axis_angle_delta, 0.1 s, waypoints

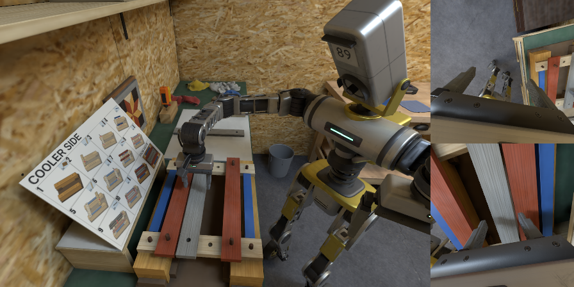R 522 -200 185, 0 0 -100, 79 -62 0, 67. L 388 264 389, 0 0 -100, 46 -89 0, 110. Base. Camera 729 268 737, -41 -69 -60, -85 52 -1

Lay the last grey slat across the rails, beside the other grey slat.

right position: -1.6 -2.0 1.2; rotation: -0.10 0.10 -0.99 3.9
left position: -0.1 -0.1 0.0
base: 0.0 0.0 0.0
